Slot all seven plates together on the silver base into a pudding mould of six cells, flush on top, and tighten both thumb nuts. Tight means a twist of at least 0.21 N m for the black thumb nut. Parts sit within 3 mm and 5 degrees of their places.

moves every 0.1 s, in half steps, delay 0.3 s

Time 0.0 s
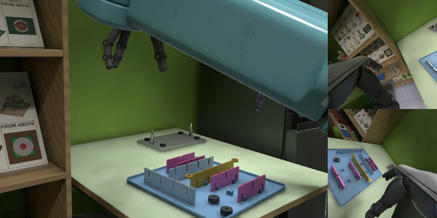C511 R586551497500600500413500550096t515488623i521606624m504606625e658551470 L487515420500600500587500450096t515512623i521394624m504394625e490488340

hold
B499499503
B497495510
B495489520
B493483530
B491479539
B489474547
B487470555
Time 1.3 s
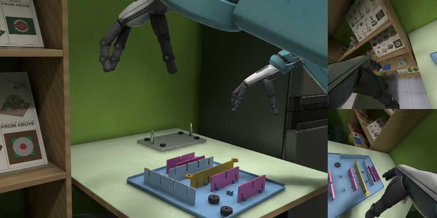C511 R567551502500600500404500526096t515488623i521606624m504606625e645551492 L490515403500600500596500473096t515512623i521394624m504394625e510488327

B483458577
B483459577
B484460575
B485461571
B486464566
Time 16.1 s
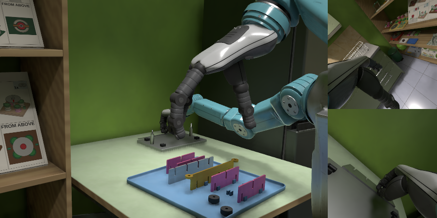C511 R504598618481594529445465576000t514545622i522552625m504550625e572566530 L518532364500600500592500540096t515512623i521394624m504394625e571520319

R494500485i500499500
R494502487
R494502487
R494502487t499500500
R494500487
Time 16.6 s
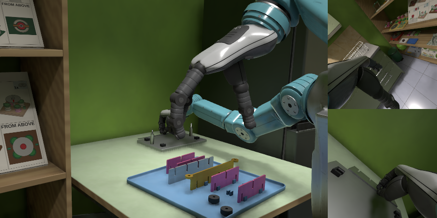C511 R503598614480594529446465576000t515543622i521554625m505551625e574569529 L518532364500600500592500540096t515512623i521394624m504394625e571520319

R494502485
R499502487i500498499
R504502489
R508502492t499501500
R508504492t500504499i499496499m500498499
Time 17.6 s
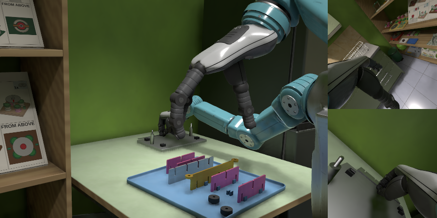C511 R503599608480594529446465576000t514545622i522553626m504550625e577575527 L518532364500600500592500540096t515512623i521394624m504394625e571520319

Rt499497501
hold
Rt500501499i500496498m500498499
R500500500t500507496i499492496m500496497
R500496500t501513494i499489495m500494497
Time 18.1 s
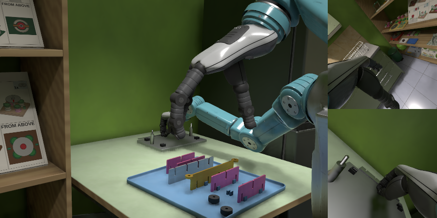C511 R504599606480594529446465576000t514545622i521553626m504551625e579576526 L518532364500600500592500540096t515512623i521394624m504394625e571520319

R500488500t500508496i499492497m500496498
R503480501497500497500t499500500i500499500m500499500
R506474499490498491500t499496501i500501500m500501500
R508474499482496488500
R512476497478494484500
R513478494477494482500
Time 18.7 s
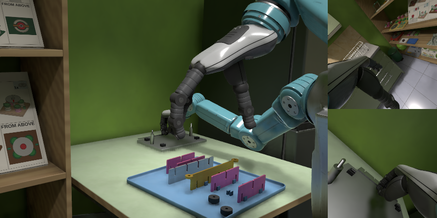C511 R504597606481594527445467577000t514544622i522552625m504550625e579575526 L518532364500600500592500540096t515512623i521394624m504394625e571520319

R513478494477494482500i500499500
R511482495479494483500t499500500
R507486497484496488500
R505492498491498493500m500499500
Ri499499500
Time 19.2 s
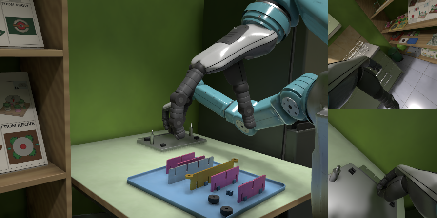C511 R508591604494600508438490578000t513542622i522553625m504551625e574564532 L518532364500600500592500540096t515512623i521394624m504394625e571520319

hold
hold
Rt499500501i500500499
Rt497489503i501516502m500506501
Rt498465504i503544500m499533504
Rt498441495i500562491m499561495
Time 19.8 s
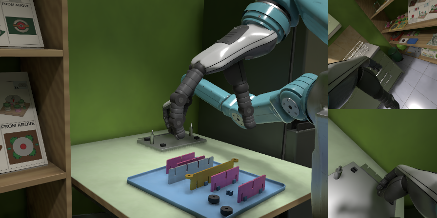C511 R509589603500600500436500577000t513542622i521552625m504550625e571558533 L518532364500600500592500540096t515512623i521394624m504394625e571520319

Rt501437484i499558482m500567485
Rt502454481m501549480
Rt502476484i499515490m501524485
Rt502492493i500507494
Rt502497497
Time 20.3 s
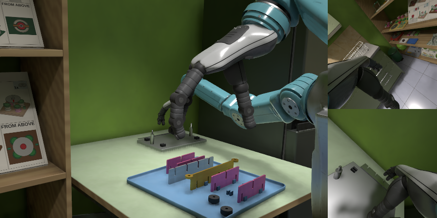C511 R509589603500600500436500577096t512479618i522619615m503615619e571558533 L518532364500600500592500540096t515512623i521394624m504394625e571520319

R497500499
R491500493500498500500t501499499 B500500497
R479500483500496500500 B499499493
R469500474500496500500 B498499489
R460500467500494500500 B497499486
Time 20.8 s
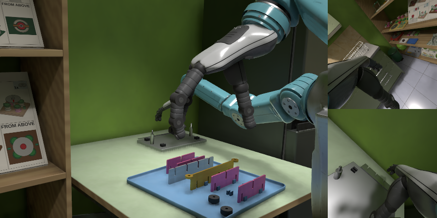C511 R509589603500600500436500577096t514464607i522630607m504630608e571558533 L518532365500600500592500540096t515512623i521394624m504394625e571520319

R452500460500492500500 B497498483
R446500456500492500500 B497498481
R443500455498492501500 B497498480
R445498454498492501500 B497498480
R449498457500492500500 B497498482
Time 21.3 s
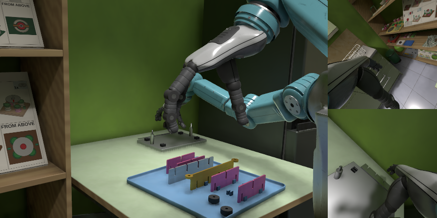C511 R509589603500600500436500577096t515464607i522630607m504630608e575559536 L516532372500600500594500535096t515512623i521394624m504394625e567520323

R455502461500492500500 B497499484
R462500468498494501500 B497499486
R472498475498496501500e495488502 B498499489
R483500486 B499499494
R493502494500498500500
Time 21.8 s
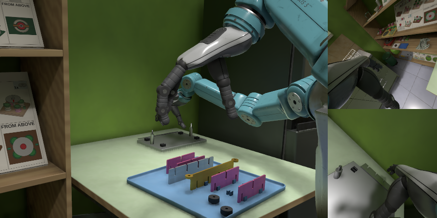C511 R509589603501600500436500577096t515464607i522630607m504630608e580558542 L514532383500600500596500528096t515512623i521394624m504394625e562520331

hold
hold
hold
R500500500
R500498500 L500504500
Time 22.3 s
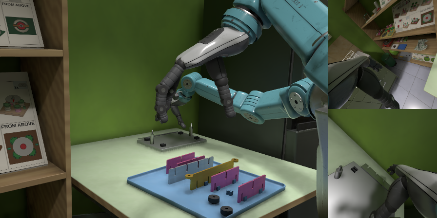C511 R509589603500600500436500577096t515464607i522630607m504630608e582557544 L514532385500600500596500527096t515512623i521394624m504394625e560520333

Re498508501 L497512499e497508497
R500498500e496516500 L497522499e493518494
Re491522500 L497530499e491524493
Re489524500 L500532500e491526493
Re488526498 L500534500e488528492
Re487526499 L500534500e488526492
R500500500e488524498 L500530500e491522493
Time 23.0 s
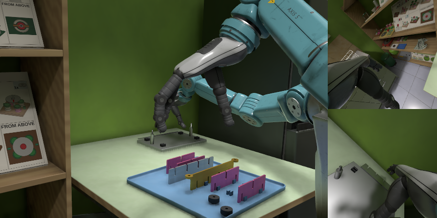C511 R509589603500600500436500577096t515464607i522630607m504630608e581560544 L513536385500600500596500527096t515512623i521394624m504394625e559524332

R500502500e488520498 L503524501e491518495
Re493512499 L503516501e494510496
L503508501
hold
hold
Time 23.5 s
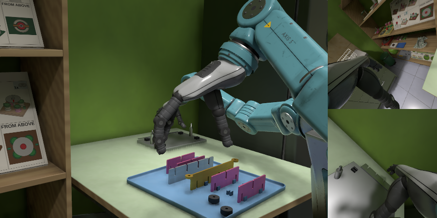C511 R509589603500600500436500577096t515464607i522630607m504630608e578566543 L513544385500600500596500527096t515512623i521394624m504394625e556530330

hold
hold
R495510504500500496500 L500500500
R490522511499498492500
R483534516498498486500
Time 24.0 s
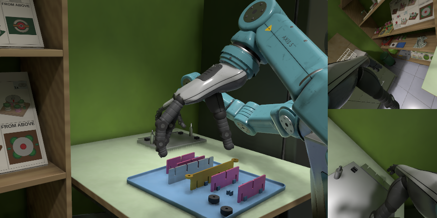C511 R509589603500600500436500577096t515464607i522630607m504630608e578567543 L514546385500600500596500527096t515512623i521394624m504394625e556531330

R481540517497498484500
R485540515499500487500
R490538513499500492500
R495530509
R500518504
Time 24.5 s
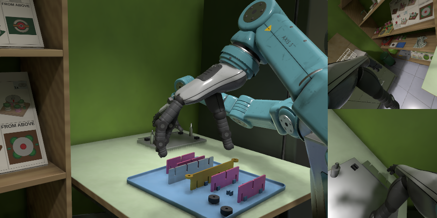C511 R506595606510599498435508576096t515464606i522630607m504630608e572559543 L514546385500600500596500527096t515512623i521394624m504394625e556531330

R500510500
R500504500
R500502500502500499500
hold
hold
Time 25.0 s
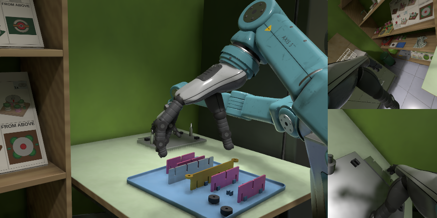C511 R506602608514599497436511576096t515464606i522630607m504630608e569555543 L514546385500600500596500527096t515512623i521394624m504394625e556531330

hold
R500504500
R500508500
R500510500
R500508500
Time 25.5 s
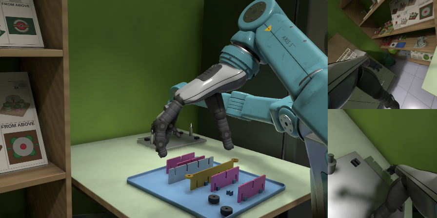C511 R506602608514599498436510576096t515464606i522630607m504630608e569556543 L514546385500600500596500527096t515512623i521394624m504394625e556531330

R500508500
R500508500
R500508500
R500500500
hold
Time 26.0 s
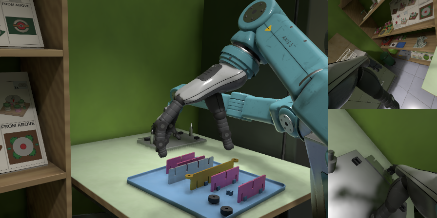C511 R506604608514599498436510576096t515464606i522630607m504630608e569556543 L514546385500600500596500527096t515512623i521394624m504394625e556531330

Rm501500501
hold
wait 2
R501502497
R504502494
R505502491
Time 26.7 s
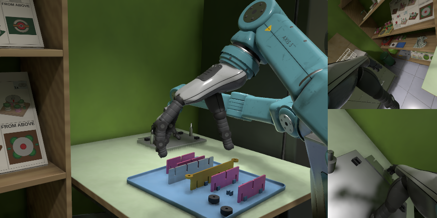C511 R505604608514599498436510576096t515464606i522630607m504631608e569556543 L514546385500600500596500527096t515512623i521394624m504394625e556531330

R507500491
R507500491
R506500489
R504500489
R504502489i499499501
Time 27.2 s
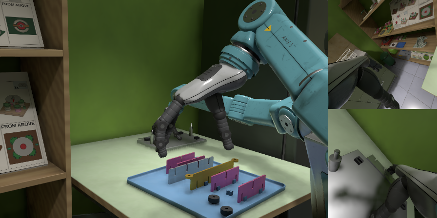C511 R506604606514599498436510576096t515464606i522631606m504631608e571559543 L514546385500600500596500527096t515512623i521394624m504394625e556531330

R507502491m500499500
R507500491m500498500
R505500491i500498501
R504500489
R506502489
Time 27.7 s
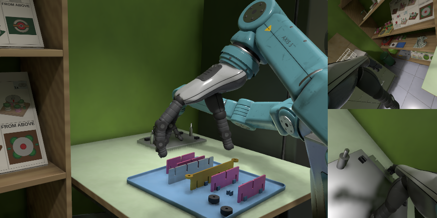C511 R508604603514599498436510576096t515464606i521631607m504631608e574563543 L514546385500600500596500527096t515512623i521394624m504394625e556531330

R506502489
R505500491
Ri501499501m500500501
hold
hold
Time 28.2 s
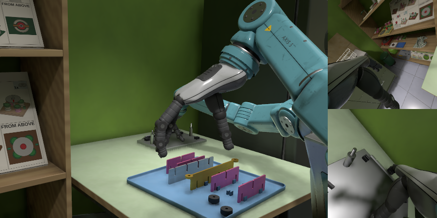C511 R509604601514599498436510576096t515464606i521630607m504630608e577566543 L514546385500600500596500527096t515512623i521394624m504394625e556531330

hold
R501498497
R500496496m499500500
R499496498
hold
R498500501
R497502499m501500500
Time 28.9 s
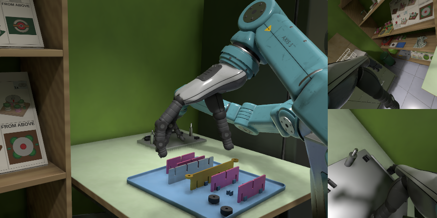C511 R509603600514599498436510576096t515464606i521630607m504630608e578567543 L514546385500600500596500527096t515512623i521394624m504394625e556531330

R498500496
R501498493
R503498492
R503498492i499500500
hold
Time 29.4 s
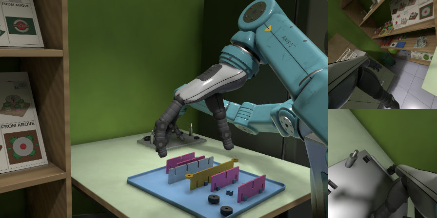C511 R509603600514599498436510576096t515464606i522629607m504630608e577567543 L514546385500600500596500527096t515512623i521394624m504394625e556531330

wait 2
Rm500499500
R501500497
R503498497i500498501m499499500
R505498496
R505498496i501498501
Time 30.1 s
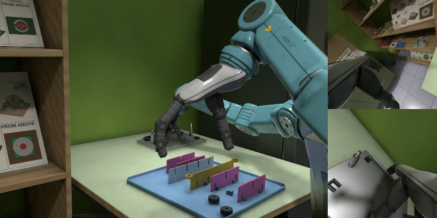C511 R509603598514599498436510576096t515464606i521631607m504631608e578568543 L514546385500600500596500527096t515512623i521394624m504394625e556531330

R505498496
R505496496m500499501
R504496494
R504498494m501499501
R504498494
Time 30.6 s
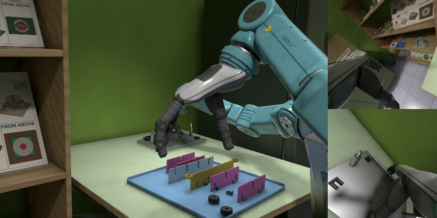C511 R510602597514599498436510576096t515464606i521630606m503631608e579569543 L514546385500600500596500527096t515512623i521394624m504394625e556531330

R504498494i500498502
R503498492
R503498492i500498502m500498501
R505498491
R504498494
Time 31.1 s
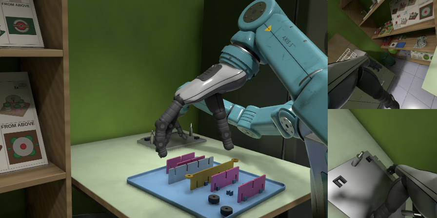C511 R511601596514599498436510576096t515464606i521630606m504631608e581570543 L514546385500600500596500527096t515512623i521394624m504394625e556531330

Ri500497502
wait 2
R500498500
R499494503
R496494511i500498501
R494494516m500501500
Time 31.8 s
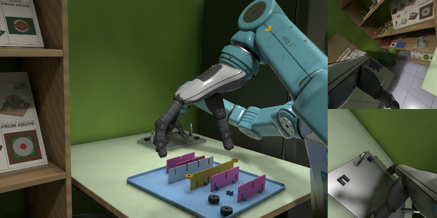C511 R512600594514599498436510576096t515464606i521630607m504630608e581571543 L514546385500600500596500527096t515512623i521394624m504394625e556531330

R490500522i500501499
R485506526i500502499
R487508525i500502499
R492506521m500500499
hold
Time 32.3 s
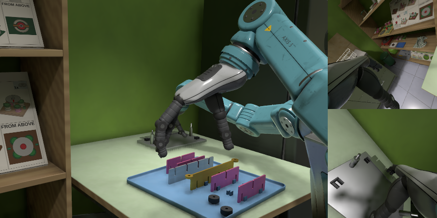C511 R510599598514599498436511576096t515464606i521628608m504630609e579568543 L514546385500600500596500527096t515512623i521394624m504394625e556531330

hold
R498500501
hold
hold
R488498488499500503500
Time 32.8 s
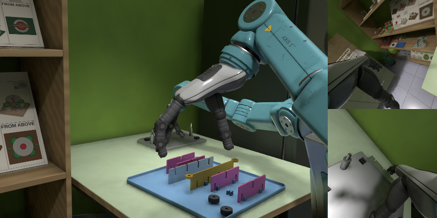C511 R509600602514599498436511576096t515464606i521630607m504630608e576564544 L514546385500600500596500527096t515512623i521394624m504394625e556531330

R476498475497500503500
R466498467495502504500
R459496461494502507500
R457496457494500507500
R459498457495500504500
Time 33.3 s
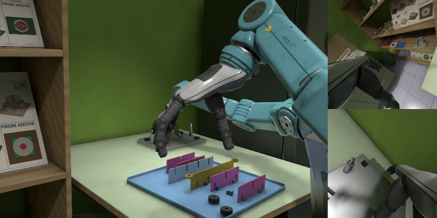C511 R506600599513599497436510576096t515464606i521630607m504630608e575564543 L514546385500600500596500527096t515512623i521394624m504394625e556531330

R463498460
R466500462
R466500462
R470502465
R481510476
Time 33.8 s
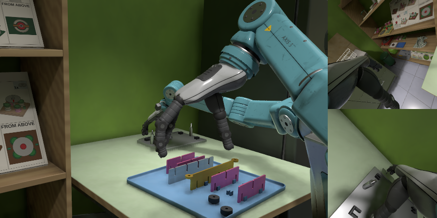C511 R495599588509599493436511576096t515464606i521630607m504630608e572561543 L514546385500600500596500527096t515512623i521394624m504394625e556531330

R492518486
R498518495e504500500
R501516497e507500501
hold
hold
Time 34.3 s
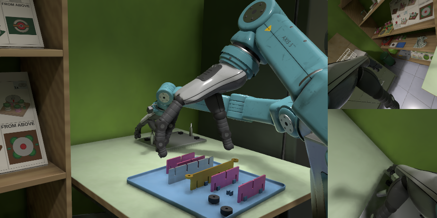C511 R489601581509599493436511576096t515464606i521630607m504630608e569558543 L514546385500600500596500527096t515512623i521394624m504394625e556531330

R500500500
hold
hold
R502500499
R504500498501500502500
R505502496
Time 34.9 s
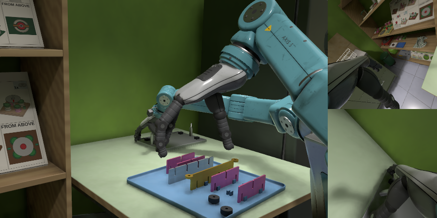C511 R489604581509599493436511576096t515464606i521630607m504630608e570558543 L514546385500600500596500527096t515512623i521394624m504394625e556531330

R505504496
R504502494
R505500491
R507500491
R509500492
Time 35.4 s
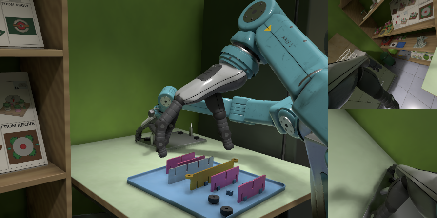C511 R490604580508599494436510576096t515464606i521630607m504630608e571560543 L514546385500600500596500527096t515512623i521394624m504394625e556531330

R509500490m500499501
R509500490i500497502m500498502
R509500490i499496502
R510500489m499496502
R510502489i499495503m499496502
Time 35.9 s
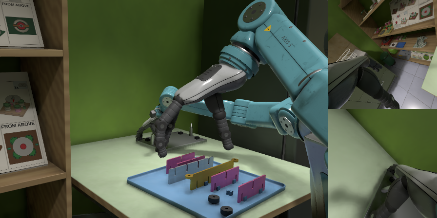C511 R491604578508599493436510576096t515464606i522632605m504633607e573563543 L514546385500600500596500527096t515512623i521394624m504394625e556531330

R510502489m499496502
R511502491m499495502
R511502491i499495503
R511502491i499495503
R510502489m498495502
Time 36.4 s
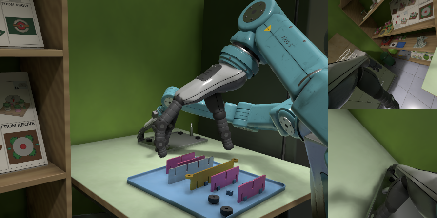C511 R493604575507600494435510576096t515464606i522631606m505632607e575565543 L514546385500600500596500527096t515512623i521394624m504394625e556531330

R510502489i498496503
R511502491
R511502491m498495503
R511502491
R511502491
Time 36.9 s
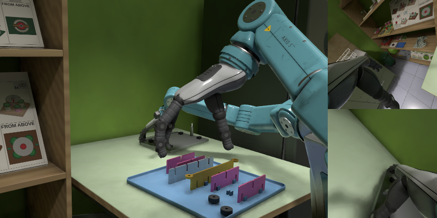C511 R495604573507600494435510576096t515464606i521629607m504631608e577568543 L514546385500600500596500527096t515512623i521394624m504394625e556531330

R510502489i499498502
R510504489
R511504491
R511502491
R511502491i500498501m499494502
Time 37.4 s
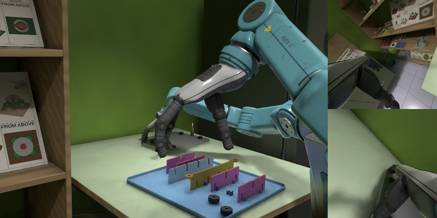C511 R496604570507600494435509576096t515464606i521629608m504631608e579570543 L514546385500600500596500527096t515512623i521394624m504394625e556531330

hold
hold
R504502498i500499500
Ri500501500
hold
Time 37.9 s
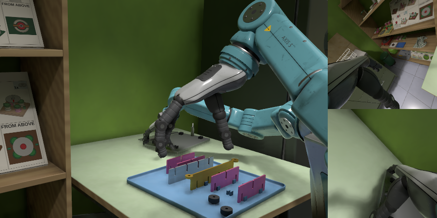C511 R498604569508600494435510576096t515464606i521628608m504630608e581571543 L514546385500600500596500527096t515512623i521394624m504394625e556531330

R507502495
R508502492i500500499
R511502491
R512502488m498494503
R514502487
R514502487
R512502488
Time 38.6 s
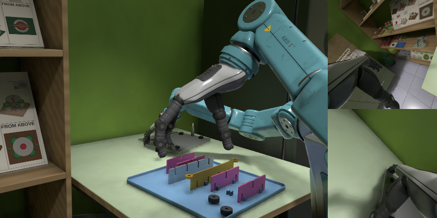C511 R499604568508600494435510576096t515464606i521629607m504631607e582572543 L514546385500600500596500527096t515512623i521394624m504394625e556531330

R511502491m498493504
Rm498492504
hold
hold
R503496501
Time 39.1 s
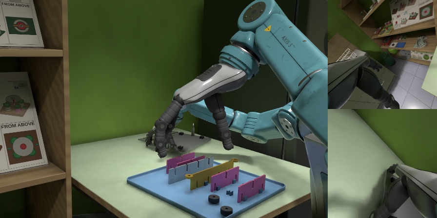C511 R501604565507600494435510576096t515464606i521629607m504632608e584574542 L514546385500600500596500527096t515512623i521394624m504394625e556531330

R501488502
R500474504
R500460504
R499448503m499498501
R498438501m501504498
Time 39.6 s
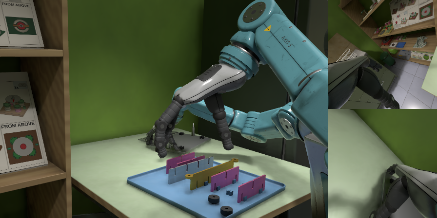C511 R501603565508599494435510576096t515464606i521629607m504629609e583574542 L514546385500600500596500527096t515512623i521394624m504394625e556531330

R497434499m501506497
R498434501
R500446500m501503499
R500462500
R500480500
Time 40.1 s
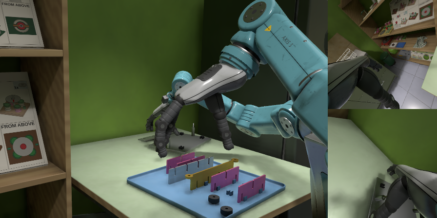C511 R501587565508599493436510576096t515464606i521629607m503629609e579569543 L514546385500600500596500527096t515512623i521394624m504394625e556531330

hold
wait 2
Rt500501500i500499501m500498500
Rt500505505i498494507m500481506
Rt501512511i496487512m500442501
Rt500518514i495483513m501423478
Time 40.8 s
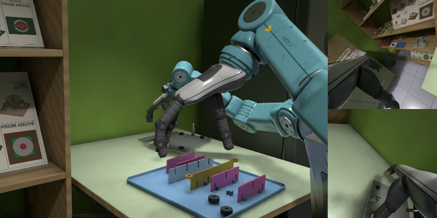C511 R501580565508599493436510576096t515464606i521629607m504631608e577565544 L514546385500600500596500527096t515512623i521394624m504394625e556531330

Rt500519511i496483510m502438462
Rt501513506i498487506m502470468
Rt500507503
Rm500498494
Rm500499496
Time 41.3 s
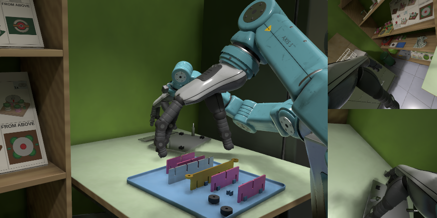C511 R501580565508599493436510576081t515483621i516611622m505548585e577565544 L514546385500600500596500527096t515512623i521394624m504394625e556531330

B500500499
B500500489
B499501474
B499501465
B499501467
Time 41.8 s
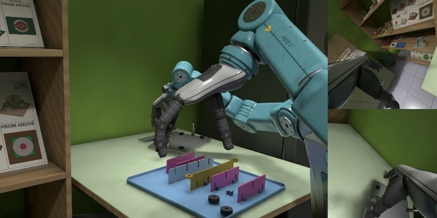C511 R502580566508599494436510576072t515488623i515606624m506544574e577565544 L513546386500600500596500526096t515512623i521394624m504394625e556531330

B499500481
hold
hold
hold
hold
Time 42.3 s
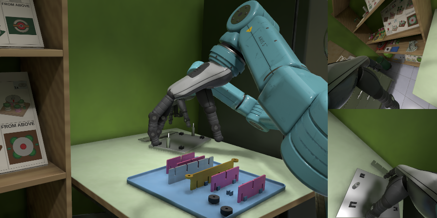C511 R517580579507599493444510582072t515488623i515606624m506544574e590565550 L511546399500600500599500517096t515512623i521394624m504394625e547531339

hold
hold
R500498500 L500504500
Re496506500 L497512499e497508497
R500498500e491516500 L497522499e492516497
Re487522499 L497528499e489524496
